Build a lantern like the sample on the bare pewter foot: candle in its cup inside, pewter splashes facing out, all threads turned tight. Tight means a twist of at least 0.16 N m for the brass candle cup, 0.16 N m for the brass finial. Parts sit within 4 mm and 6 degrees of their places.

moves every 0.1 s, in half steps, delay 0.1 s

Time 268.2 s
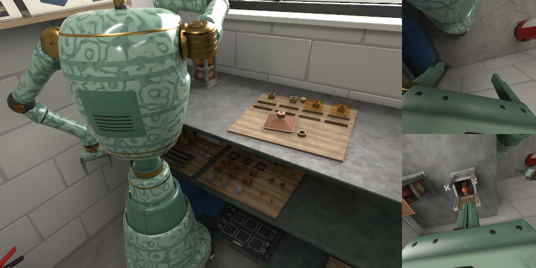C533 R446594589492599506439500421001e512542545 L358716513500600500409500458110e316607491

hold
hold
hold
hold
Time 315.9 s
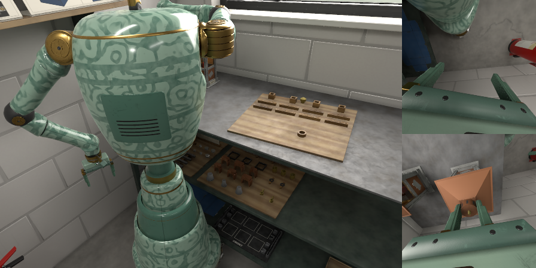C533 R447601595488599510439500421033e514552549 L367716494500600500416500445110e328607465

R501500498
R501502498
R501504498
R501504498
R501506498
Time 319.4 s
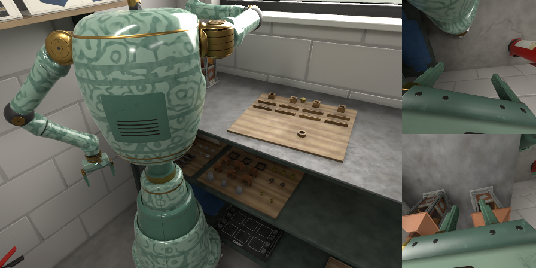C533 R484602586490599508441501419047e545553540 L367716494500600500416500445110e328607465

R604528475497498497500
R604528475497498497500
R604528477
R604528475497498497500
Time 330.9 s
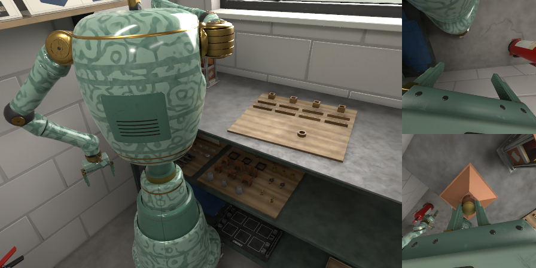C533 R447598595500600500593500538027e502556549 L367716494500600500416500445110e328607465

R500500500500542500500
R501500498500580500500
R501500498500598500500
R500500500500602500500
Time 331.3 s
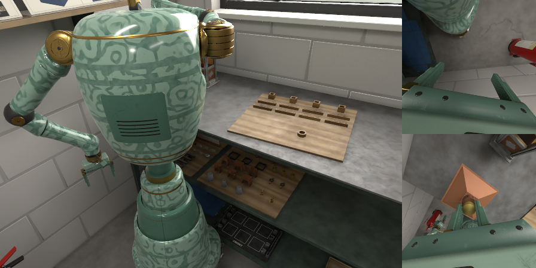C533 R447598595500600500600500508027e503555550 L367716494500600500416500445110e328607465

R500498500500602500500
R500498500500602500500
R500498500500602500500
R500498500500602500500
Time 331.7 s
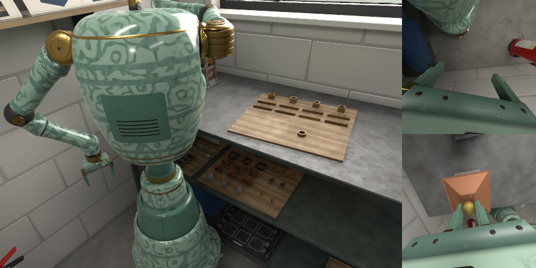C533 R447598595500600500577500437027e503550549 L367716494500600500416500445110e328607465

R500498500501602498500
R500498500501602498500
R500498500501602498500e498472495
R500498500500602500500
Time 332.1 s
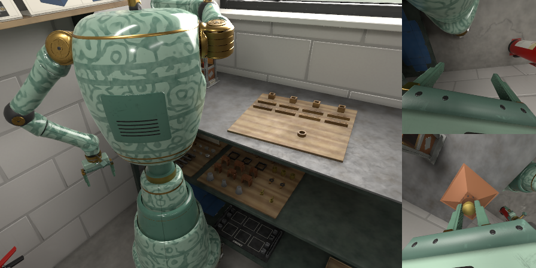C533 R447598595500600500512500401027e503545549 L367716494500600500416500445110e328607465

R500498500500602500500
R500498500500602500500
R503498499500600500500e498472495
R501498498501600498500
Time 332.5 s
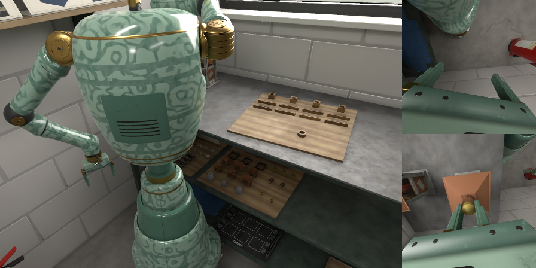C533 R447598595500600499439499421027e502540548 L367716494500600500416500445110e328607465

R500498500501604498500
R500498500500602500500
R500498500501602498500e496486494
R501498498501602498500e502494496
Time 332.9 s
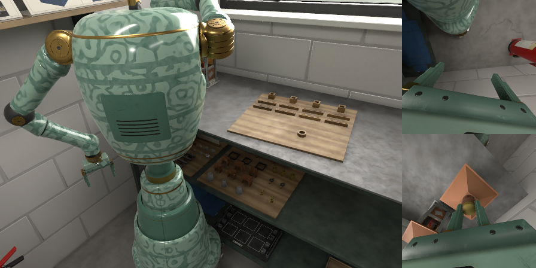C533 R447598595500600499401499484027e501535547 L367716494500600500416500445110e328606465

R503498499501602498500e502502501
R502498501501602498500
R500498500501602498500e501500498
R501498498501594498500
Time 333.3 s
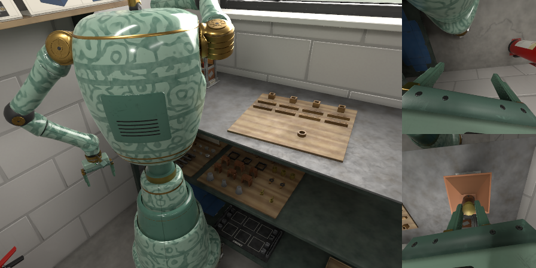C533 R447598595500600499418500558027e500534547 L367716494500600500416500445110e328607465

R501498498500560500500
R501498498500522500500
hold
hold
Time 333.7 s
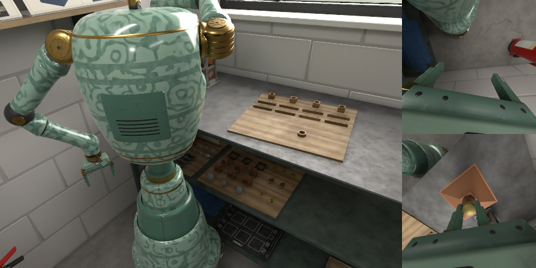C533 R447598595500600500452500588027e500534547 L367716494500600500416500445110e329606465

R500498500500456500511
R500498500500410500500
R500498500500392500500
R501500498500392500500
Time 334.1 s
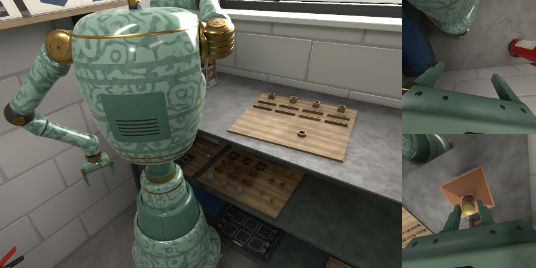C533 R447598595500600500426500568038e501536547 L367716494500600500416500445110e329606465

R501502498500392500500
R500502500500392500500
R500500500500392500500
R501500498500392500500
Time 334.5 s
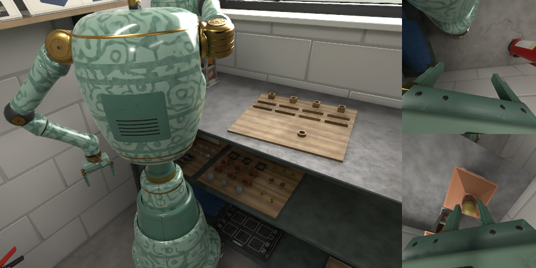C533 R447598595500600500400500493038e503542549 L367716494500600500416500445110e329606465

R501500498500392500500
R501500498500392500500
R500500500500392500500
R498500499500392500500
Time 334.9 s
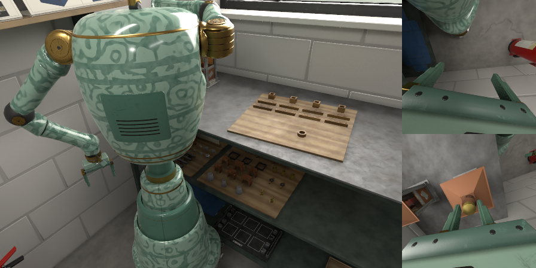C533 R447598595499600500437500423038e504548549 L367716494500600500416500445110e329606465

R499500497500392500500
R501500498501392498500
R501500498500392500500
R500500500500390500500
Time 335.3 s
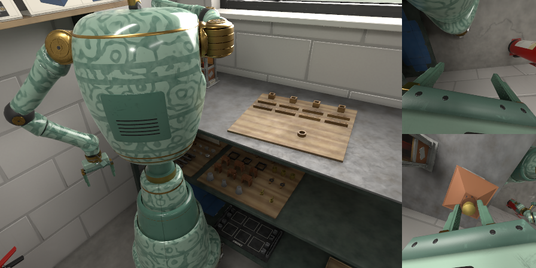C533 R447598595500600500512500401038e503553549 L367716494500600500416500445110e329606465

R500500500500392500500
R500500500500394500500
R501500498500392500500
R501500498502392501500
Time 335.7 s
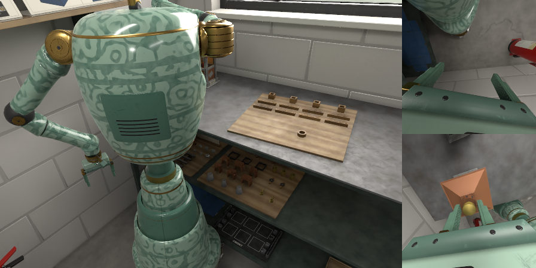C533 R447598595500600499581500441038e501558549 L367716494500600500416500445110e329606465

R498500499502392501500
R500500500500392500500
R501500498500392500500
R501500498500392500500
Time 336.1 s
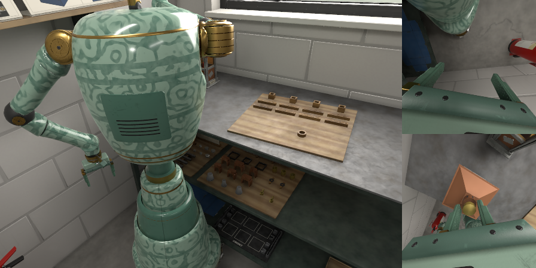C533 R447598595500600500598500519038e500563549 L367716494500600500416500445110e329606465

R500500500500392500500e494510499
R500500500500392500500e499500502
R500498500500392500500
R501498498500400500500
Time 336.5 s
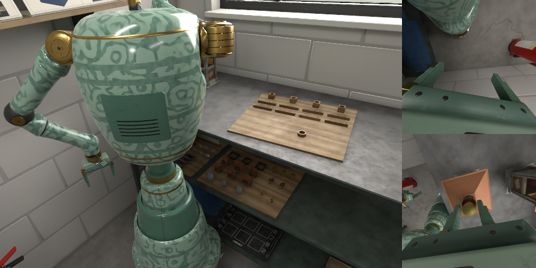C533 R447598595500600500554500584038e499565548 L367716494500600500416500445110e328607465

R501500498500436500500
R500500500500476500500
hold
hold
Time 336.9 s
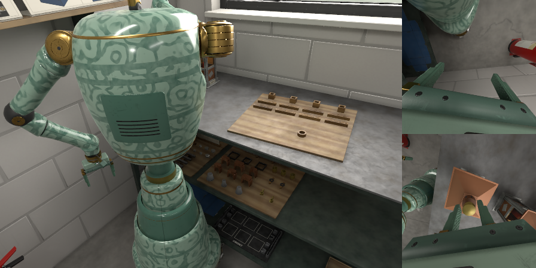C533 R447598595500600500508500600038e497567548 L367716494500600500416500445110e328607465

R501498498500546500462
R501498498500592500500
R500498500500608500500
R500498500500608500500
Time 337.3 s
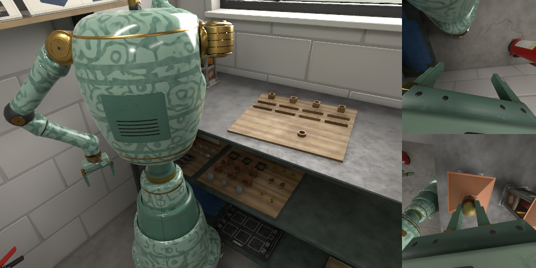C533 R447598595500600500541500591027e498565548 L367716494500600500416500445110e328607465

R500498500500608500500
R501498498500608500500
R501498498501610498500
R500498500501608498500
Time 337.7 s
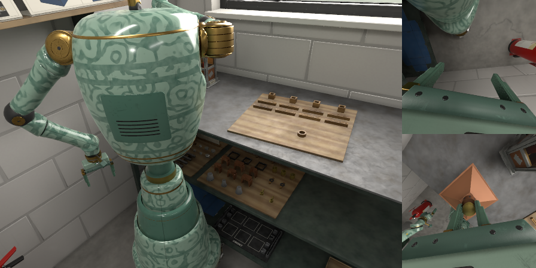C533 R447598595500600500594501533027e501560549 L367716494500600500416500445110e328607465

R500498500501608498500
R503498499500608500500
R503498499500608500500
R500498500500608500500
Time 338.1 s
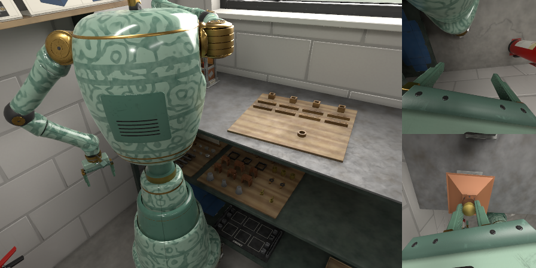C533 R447598595500600500589500454027e503555549 L367716494500600500416500445110e328607465

R500498500500608500500
R500498500501608498500
R500498500501608498500
R500496500500608500500
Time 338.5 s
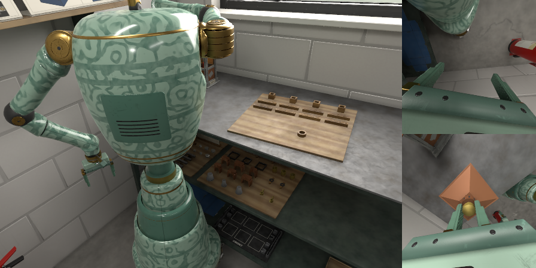C533 R447598595500600500528500404027e503550549 L367716494500600500416500445110e328607465

R501496498500608500500e502468496
R501496498500608500500
R500496500500608500500
R500496500500608500500
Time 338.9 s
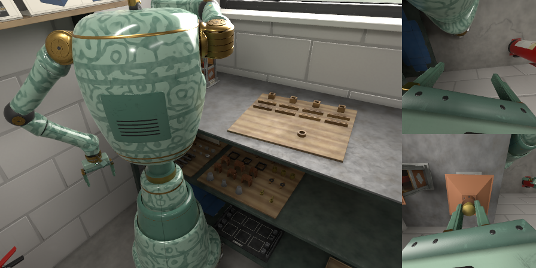C533 R447599595500600500449500414027e503544549 L367716494500600500416500445110e328607465

R500496500500608500500
R500496500500608500500
R501496498500608500500e492468492 Le500502500
R501496498503608499500
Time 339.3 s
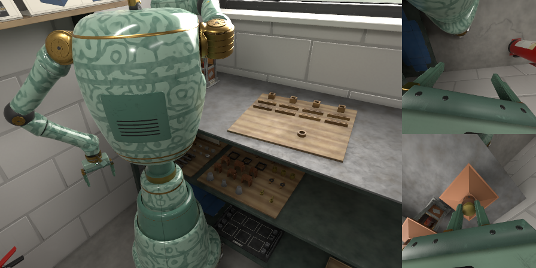C533 R447599595500600499405500468027e502539548 L367716494500600500416500445110e328607465

R500496500501608498500
R500496500500608500500e495488496
R500496500500608500500e500500500
R501496498500602500500
